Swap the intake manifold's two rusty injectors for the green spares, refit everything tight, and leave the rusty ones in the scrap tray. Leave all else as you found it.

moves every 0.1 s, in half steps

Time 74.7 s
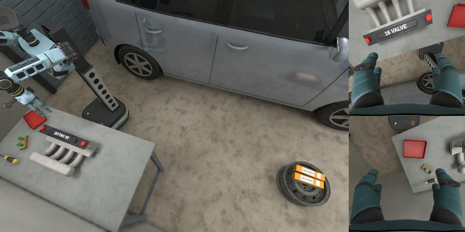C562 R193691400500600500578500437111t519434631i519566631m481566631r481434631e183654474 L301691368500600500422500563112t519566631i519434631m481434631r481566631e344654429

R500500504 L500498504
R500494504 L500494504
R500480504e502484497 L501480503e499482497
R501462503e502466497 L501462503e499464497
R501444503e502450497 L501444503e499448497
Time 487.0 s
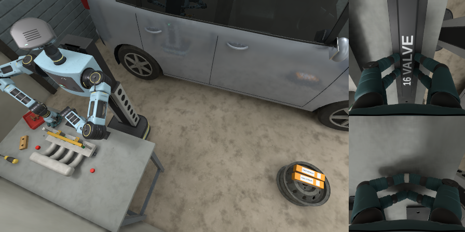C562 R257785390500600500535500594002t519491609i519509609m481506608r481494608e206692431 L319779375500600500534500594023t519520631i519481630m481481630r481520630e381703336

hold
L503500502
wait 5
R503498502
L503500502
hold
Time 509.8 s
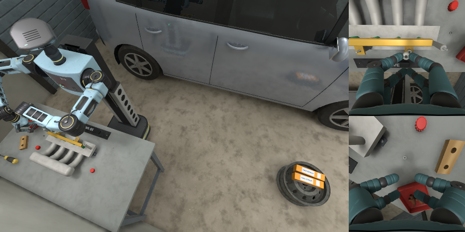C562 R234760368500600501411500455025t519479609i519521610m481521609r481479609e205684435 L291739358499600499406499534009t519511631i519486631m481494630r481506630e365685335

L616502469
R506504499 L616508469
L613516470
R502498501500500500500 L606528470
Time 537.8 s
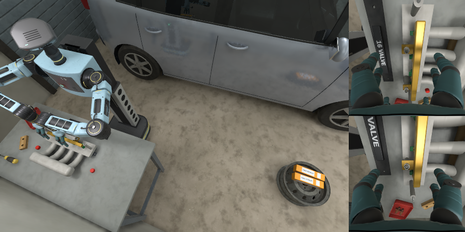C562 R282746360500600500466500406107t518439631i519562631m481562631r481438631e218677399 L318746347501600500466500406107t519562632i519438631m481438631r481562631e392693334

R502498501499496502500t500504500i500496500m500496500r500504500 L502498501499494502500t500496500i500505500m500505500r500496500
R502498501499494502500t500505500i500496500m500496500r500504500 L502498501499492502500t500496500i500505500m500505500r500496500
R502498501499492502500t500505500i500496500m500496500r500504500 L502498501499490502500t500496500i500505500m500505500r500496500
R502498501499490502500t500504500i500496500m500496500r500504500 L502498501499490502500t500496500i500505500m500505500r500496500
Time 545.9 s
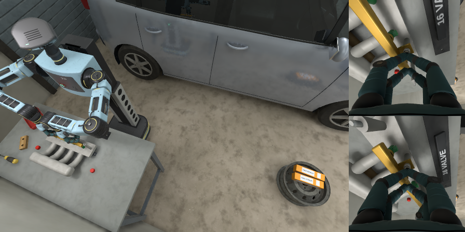C562 R289750354512598483579501561000t518496630i519507630m481506630r481496630e217682400 L325749342511598484579501561000t518505630i519494631m481497631r481507631e392686333

R481510497499650497500e514508481 L479510492498650499500
R487510499499612497500e510508485 L483510497498610499500
L489510498498562499500
R499510502
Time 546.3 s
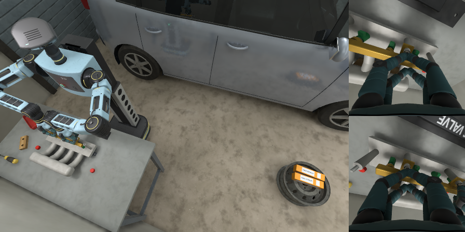C562 R286750353499598479600501498000t518496630i519507630m481506630r481496630e219683398 L322749341499598480600500498000t518505630i519494631m481497631r481507631e395684333

L497510501497508501500
hold
hold
L498510499
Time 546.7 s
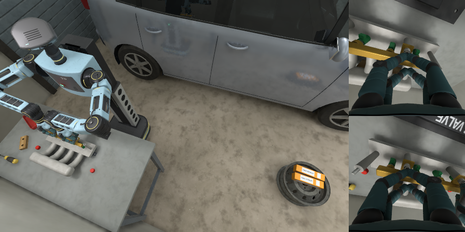C562 R286750354499598479600500495000t518496630i519507630m481506630r481496630e219683398 L322749341499598480600500495000t518505630i519494631m481497631r481507631e396684333

R502504501t501516492i500477487m500479488r500521487 L498506499t501483492i500523487m500523486r500477487
R502496501t501507496i500487493m500488493r500511493 L498496499t501492496i500513493m500511493r500487493
R506490501498480499500t501496500i500500499m500501499r500497499 L503490499500478500500t501503500i500499499m500497499r500500499
R512490503498434499500t500491501i500506501m500506501r500491501 L509490501500430500500t500508500i500493500m500490500r500505500
R517490506500390500500 L515492507500386500500e476500497
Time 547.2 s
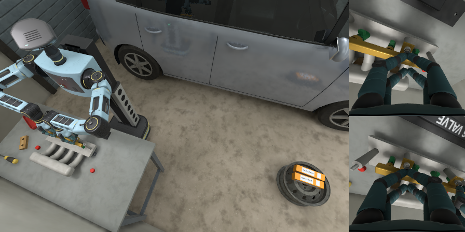C562 R287749353502598479600500508000t519492631i519508630m481508630r481493630e218683398 L322749340502598480600500508000t519508631i519492630m481493631r481509630e395683333

R519494512500362500500 L519496512498360499500i500495501
R519498514500352500500e490492512 L518498516498352499500
R515500517498348499500r500499500 L517500518498348499500
R513500517498348499500 L514500518500348500500
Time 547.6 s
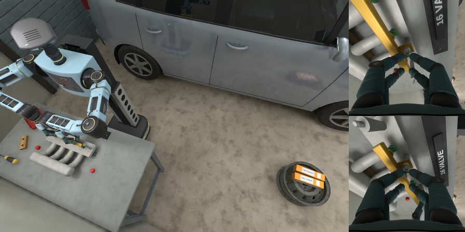C562 R290748356516598487562500578009t518487631i519512631m481512631r481487631e217682401 L325748343516598488561500579009t518513631i519487631m481487631r481512631e391685333

R509500520498348499500 L511500521500348500500
R505500522500346500500 L504500524500348500500
R501500524500346500500 L500500523500348500500
R495500523500346500500t500506500i500495500m500495500r500505500e516498475 L495500523501348498500t500496500i500505500m500505500r500496500
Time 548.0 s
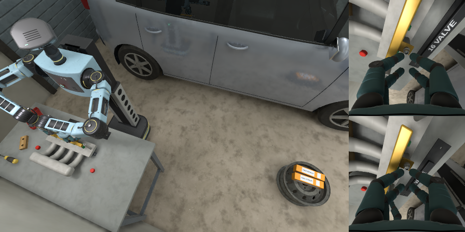C562 R291748359520598504479500598009t518487631i519512631m481512631r481487631e218683400 L326748346520598505478500598009t518513631i519487631m481487631r481512631e391689333

R492500521500346500500 L490500520501346498500
R487500518500348500500t500506500i500494500m500495500r500505500 L487500518501346498500t500496500i500505500r500496500
R484498514500348500500t500505500i500495500m500495500r500505500 L484500514500348500500t500496500i500505500m500505500r500496500e532510506
R482498510500348500500t500503499i500496499m500496499r500503499 L482500510500348500500t500496500i500504500m500505500r500496500e536504506
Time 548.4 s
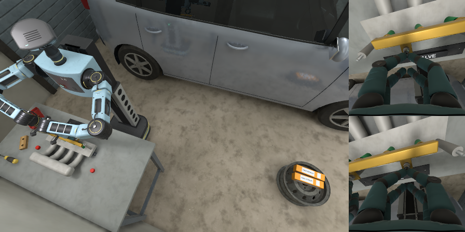C562 R288748362509598518411500545000t518493632i519507632m481507631r481492631e221682395 L324748349509598519410500544000t518508631i519493631m481492631r481508631e395692334

R480500506500346500500t500509496i500488494m500488495r500511495 L481500504500348500500t500496500r500496500
R478500501500346500500t500505498i500493497m500494498r500506498 L479500499500348500500t500496498i500508496m500506497r500494497
R479500496500348500500m500494498 L479500496500348500500t500496498i500508497m500506497r500494497
R482498491500348500500m500495498 L481500493502346501500
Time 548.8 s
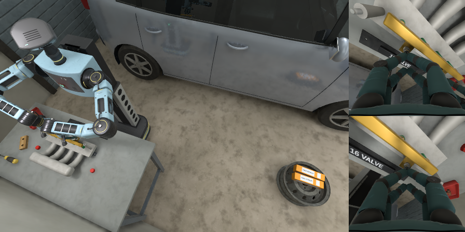C562 R284748362492598519409500459000t518495632i519507631m481506631r481493631e224681391 L320748349491598518409500459000t518506631i519494631m481494631r481507631e401692335

R484500488500348500500e512484489 L483498489502346501500
R488500485500348500500t500504498i500494498m500495498r500505498 L488498485502346501500
R492500483499346502500i500495498 L492498483502348501500
R496498481499346502500t500503498 L497500482500348500500t500497499i500506497r500495498e502504501
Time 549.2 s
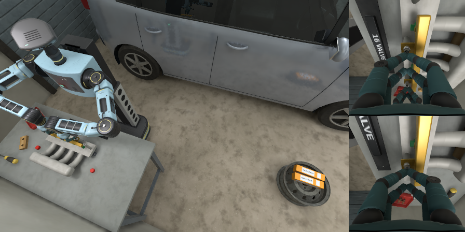C562 R282748359481598505474500404000t518495631i519507632m481506631r481493631e226679390 L318748346480598505475500403000t518506631i519494632m481494631r481507631e405694336

R500498481499348502500i500494497 L501500479500348500500e489500498
R504498482500348500500m500495497 L504500482500348500500m500505498
R511500483500348500500 L509498482502346501500t500497499
R511500486500370500500 L510498488500368500500
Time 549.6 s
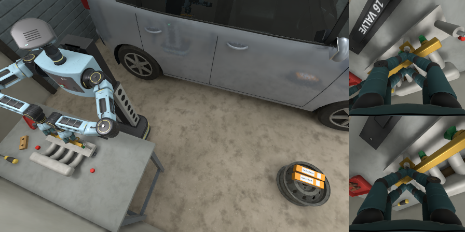C562 R283748355484598488558500419000t518494631i519507631m481506631r481493631e224677392 L318748342483598488559500419000t518507631i519494631m481494631r481507631e403694336

R509498494499416502500i500495498 L509498494500416500500
R504498498m500496498 L506500499500460500500t500498499i500505498r500496498
Ri500496498r500504498
Lm500504498
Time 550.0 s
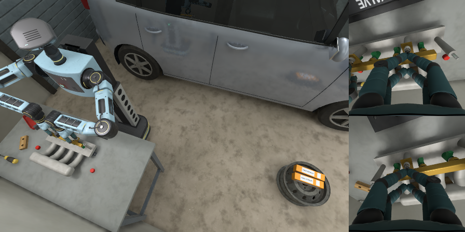C562 R284748354489598482584500445000t518494631i519507631m481506631r481494631e222676394 L319748341489598483584500446000t518507631i519495631m481494631r481507631e401696336

Rt500503499
R501502503500500500500r500504498
R501510503 L499508502
R501518503500506500500 L499518502498506499500
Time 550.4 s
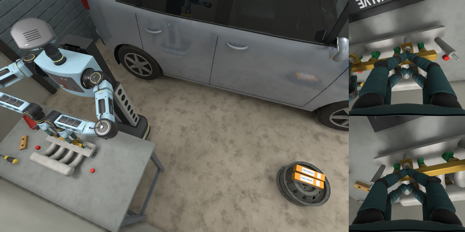C562 R284749354489598483584500445000t518494631i519507631m481506631r481494631e222676394 L319749341489598483584500446000t518507631i519495631m481494631r481507631e401696336

R496518507500544500500t500502498 L497518505498544499500
R493512512500592500500t500505497i500492496m500493496r500507496 L493512512498592499500i500504497
R489510517500630500500t501511495i500483491m500483491r500516491e518512478 L492510516500630500500t500492496i500512494m500512494r500488494e524486503
R492510521500646500500t501516491i500475485m500475485r500524485 L493510519500646500500t500486493i500520488m500521488r500479489e522486502
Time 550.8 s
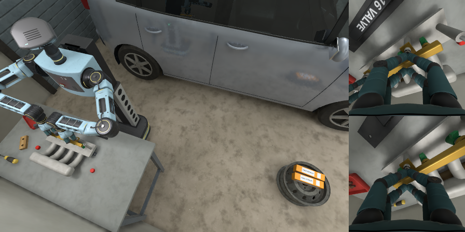C562 R282750356482598490546500411000t518495630i519506630m481505630r481494630e224678392 L318750343482598490546500411000t518507630i519495630m481495631r481506630e402695336

R495510523500652500500t501516492 L496510521502652501500t500484491i500524485m500524485r500476485e516484501
R500508523502654501500 L501510522500654500500m500524485r500476486e507492500
R505508522502654501500t501516492 L506508520501654503500i500524486e503492499
R508508521502654501500i500475486 L509508520501654503500e489498498
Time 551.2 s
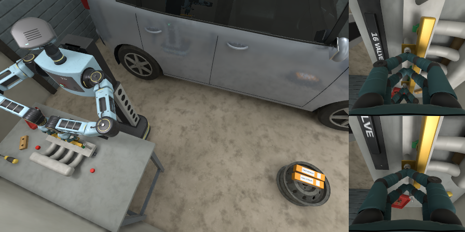C562 R282750360482598508461500408000t518496630i519506630m481505630r481495630e226681390 L318750347482598508461500408000t518506630i519496630m481495630r481505630e404693336

R513508517502654501500r500524486 L513508517502654501500t501484492
R517508515502654501500 L515508514502654501500
R519508512503654502500 L518508509502654501500
R521508508503654502500e485514517 L520508506502654501500i500525486
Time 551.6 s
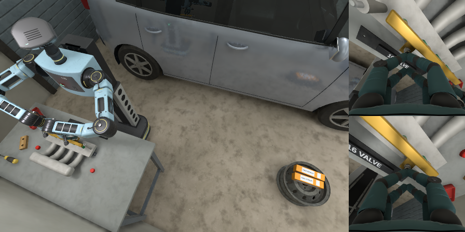C562 R285750363495598519404500472000t518496630i519506630m481505630r481495630e224684392 L321750350495598519404500472000t519506630i519496630m481495630r481505630e400692335

R519510503503654499500e482510522 L521510501502654501500
R520510498503654499500e480510525 L521510497502654501500
R519510493503654499500e479510527 L520510491503654499500
R516510489503654499500e477508528 L516510489501654498500t500484492
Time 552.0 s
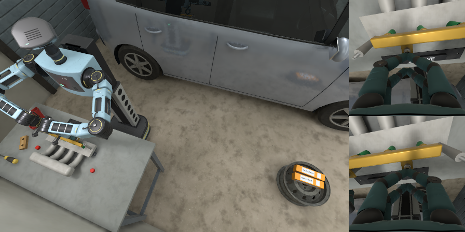C562 R289750362511598516418500557000t518496630i519506630m481505630r481495630e221685395 L325750349511598516417500556000t519506630i519496630m481495630r481505630e395690334

R513510487503654499500e476506530 L512510484501654498500
R510510485502654497500e479504529 L509510482501656498500
R506510483502656497500 L504510482502656497500
R500510481502656497500t500517492 L500510481502656497500
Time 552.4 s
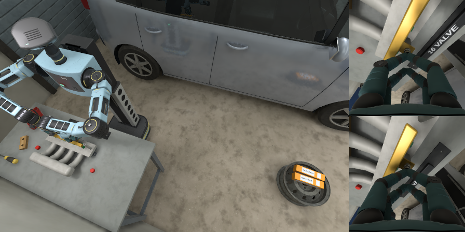C562 R291750358520598501492501600000t518496630i519506630m481505630r481495630e218685400 L327750345520598501491501600000t518506630i519496630m481495630r481505630e391688333

R497510482502654497500 L496510481502654497500
R492510483502654497500 L492510483501654498500
R488510485501654498500 L488510485499654497500
R486510489499654497500e504506493 L484510488499654497500
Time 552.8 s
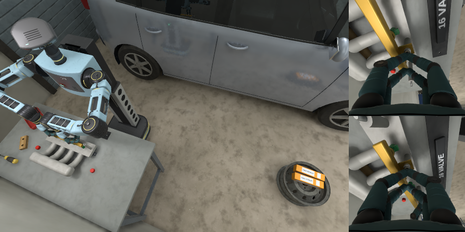C562 R289750355513598485572501569000t518496630i519506630m481505630r481495630e217686401 L325750342513598485572501570000t518506630i519496630m481495630r481505630e391685333

R484510492499654497500 L482510491499654497500e516476501
R482510496499650497500 L482510496499650497500e521480501
R487510499499610497500 L485510498499610497500
R493510500498562499500 L493510500498562499500
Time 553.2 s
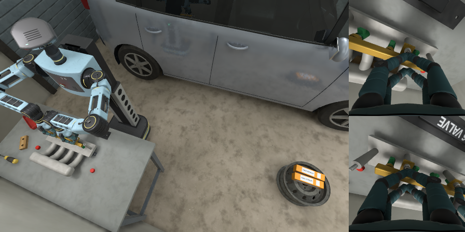C562 R286750354500598480600500501000t518496630i519506630m481505630r481495630e218686399 L322750341500598480600500501000t518506630i519496630m481495630r481505630e394681333

hold
L500510500498508499500
L502510501
R502510501500502500500
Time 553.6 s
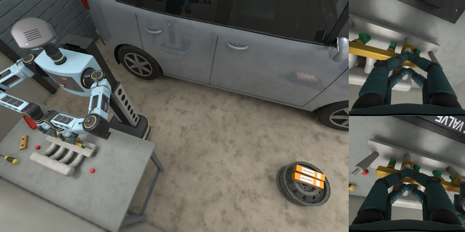C562 R286750354499598479600500495000t518496630i519506630m481505630r481495630e219686398 L322750341499598479600500495000t518506630i519496630m481495630r481505630e395681333

hold
hold
R502500501t501515492i500476487m500478487r500522487 L502500501t500485493i500522487m500523487r500478488
R503492502498492499500t501507496i500487493m500488493r500512493 L503490502500492500500t500493497i500512494m500512494r500488494
R509490501498452499500t501496500i500501499m500502499r500499499 L509490501500452500500t500502500i500498499m500498499r500502499
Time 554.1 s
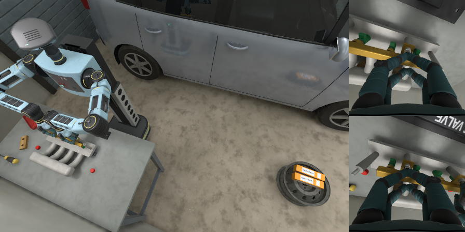C562 R286750354499598480600500495000t518496630i519506631m481505630r481495630e219686398 L322750340499598479600500496000t518506630i519496630m481495631r481505630e395681333

R516490505498404499500t500492501i500506501m500508501r500493501 L516490505500404500500t500506501i500492501m500493501r500507501
R520494510500368500500t500493501i500506501 L520494510500368500500
R520498513500354500500m500505501 L519498514498354499500i500494501r500505501
R517500515498348499500e494492510 L517500515498348499500m500497500
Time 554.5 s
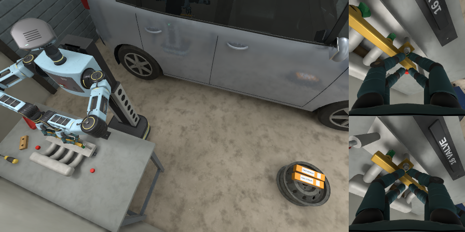C562 R289748355511598483583500556007t518488631i519511631m481512631r481489631e217686401 L325748342512598483583500556007t518512631i519489631m481489631r481511631e392682333

R514500516498348499500 L514500518500348500500
R510500518498348499500i500501500 L512500519500348500500
R507498523498348499500 L507500523500348500500
R503498525500346500500 L502500523498348499500
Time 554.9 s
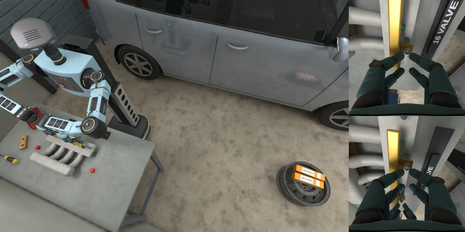C562 R291748358521598498510500600009t518488631i519513631m481513631r481488631e217685401 L327748345520598499509500600009t518512631i519487631m481487631r481513631e390686333

R498500522500346500500t500506500i500494500m500495500r500505500 L497500524500348500500t500495500i500506500m500505500r500495500
R492500521500346500500 L492500521500346500500e519512503
R488500519498346499500t500506500i500494500m500495500r500505500 L488500519500346500500t500495500i500506500m500505500r500494500e524510503
R486500515498348499500t500504500i500495500m500495500r500505500 L484500514500348500500t500495500i500505500m500505500r500494500e528506504
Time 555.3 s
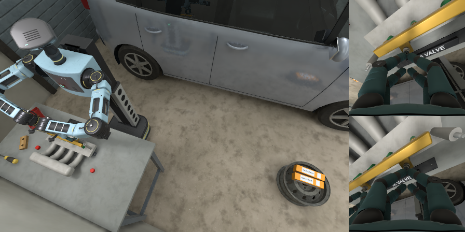C562 R289748361514598515429500570000t518493632i519508632m481508631r481492631e219685397 L325748349514598515428500570000t518508631i519492631m481491631r481508631e393688333

R483500513500348500500t500504498i500495498m500496498r500504498 L484500511500348500500t500498499i500504499m500503499r500497499
R481498507500348500500t500509495i500486493m500488494r500512494e523488472 L481500507500348500500t500492496i500512494m500511495r500489495
R479498503500346500500t500505498i500493497m500494498r500506498e524486473 L479500503500348500500t500495498i500508497m500506497r500494497
R481500497500346500500r500505498e518486478 L479500499502348501500i500507497
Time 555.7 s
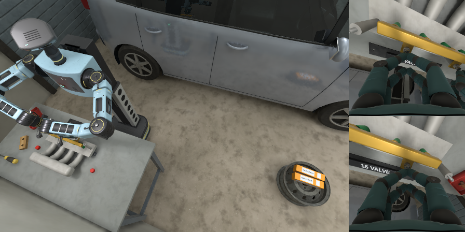C562 R286748363498598520401500489000t518495631i519506631m481506631r481494631e223684393 L321748350498598520401500489000t518506631i519494631m481494631r481506631e399689334

R480500494500346500500e519486481 L481500493502346501500m500505498
R483500489500348500500t500504498m500495498 L483500489502346501500
R485500486499348502500i500494497r500505498 L485498486500346500500t500497498i500506497r500495498
R490500482499348502500 L491498485500348500500m500505498
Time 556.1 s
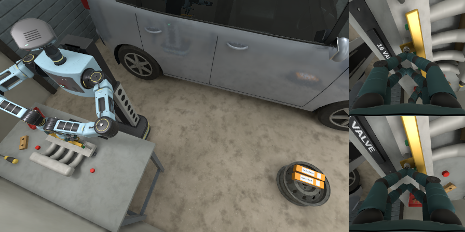C562 R282749361483598511446500416000t518495631i519507632m481506631r481494631e225682390 L318748348483598511446500416000t518506631i519494632m481493631r481506631e404690335

R493498481499348502500t500503498 L495498482500348500500
R500498481500348500500m500496498 L500500481499348502500
R504498482500348500500i500495498r500504498 L503500481499348502500t500497499i500505498r500496498
R509500482500348500500 L509500482499346502500m500504498e479506496
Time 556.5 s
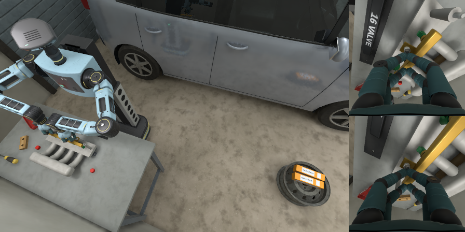C562 R282748357481598494530500405000t518494631i519507631m481507631r481494631e224680391 L318748344481598493531500405000t518506631i519494631m481493631r481506631e404692336

R511500486499356502500 L510498485499354502500
R508500491499396502500t500503499m500496498 L508498491500396500500t500497499
L505498496500444500500
R503498499500478500500
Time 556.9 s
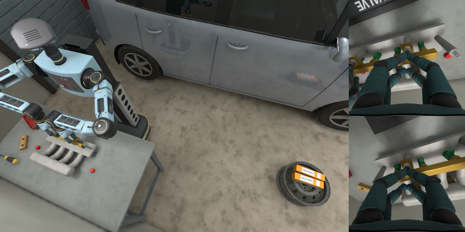C562 R283748354488598483582500443000t518494631i519507631m481507631r481494631e222678394 L319748341489598483583500444000t518506631i519494631m481493631r481506631e400692335

hold
Rt500503499i500496498 Lt500498498
Li500504497
Lt500498499i500504498
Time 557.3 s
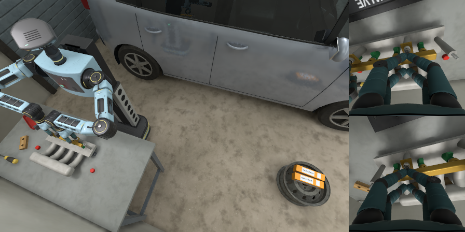C562 R284748354489598483584500446000t518494631i519507631m481507631r481494631e222678394 L319748341489598482584500446000t518507630i519494631m481493631r481506631e400693335

R501506503t500502499e501498498 L501506503i500504498
R501516503e502498497 L501516503
R498518503500528500500e508504491 L500520504499526502500
R492514509500576500500i500496498m500497498 L495514508500572500500
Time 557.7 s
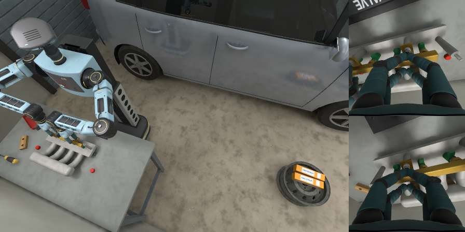C562 R283750354488598483579500439000t518494631i519506631m481507631r481494631e222678394 L319750342487598483580500439000t518507630i519494630m481493631r481506631e400693335

R490510515500618500500t500508496i500488494m500488494r500512494 L491510514500616500500t500495498i500508496m500508496r500492496
R490510520502642501500t501514492i500478487m500479487r500521487 L491510518500642500500t500489495i500517491m500517491r500483491e521486504
R493510522502650501500t501516491i500475485m500476485r500524485 L494510520500650500500t501483491i500524485m500524485r500476485
R497510524502654501500t501516492i500476486m500477486 L498510522499652502500i500524486m500524486
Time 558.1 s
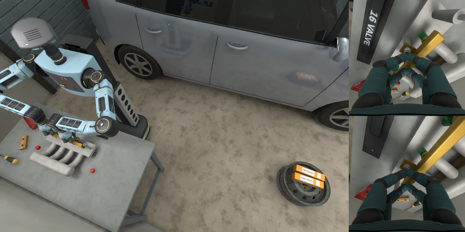C562 R282750358480598498512500401000t518495630i519506630m481505630r481495630e225680391 L317750345480598497513500401000t518506630i519495630m481495630r481505630e404691335

R502508523501654503500 L502508523501654503500
R507508523501654503500i500475486m500477486r500523486 L508508521502654501500t500484492i500524486
R512508519501654503500t501517492 L512510519502654501500
R515510517502654501500m500476486 L515510517502654501500t500483492i500525486r500476486
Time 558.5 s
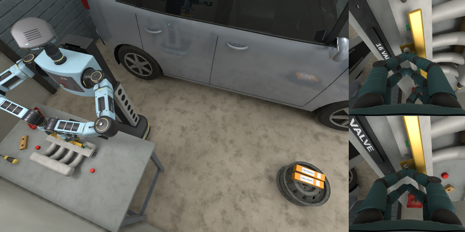C562 R283750361486598514431500428000t518495630i519506630m481505630r481495630e225684390 L319750349485598514432500427000t519505630i519495630m481495630r481505630e403690335

R518510513502654501500 L519510512502654501500
R520510510502654501500 L521510508502654501500
R521510504502654501500e483514520 L521510504502654501500m500524486e467494493
R522510499503654499500r500524486e481510523 L522510499502654501500
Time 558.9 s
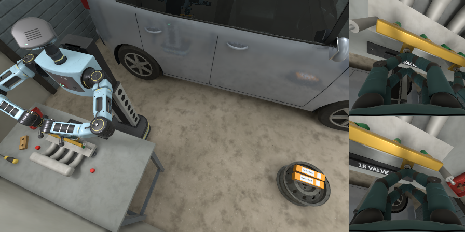C562 R287750363501598519400500508000t518495630i519506630m481505630r481495630e223687393 L322750350501598520400500506000t519505630i519495630m481495630r481505631e398690334

R519510496503654499500e479508527 L520510494502656501500
R518510490504654498500i500474485 L519510488501656498500
R515510488504656498500 L516510486501656498500
R512510484504656498500 L513510482501654498500
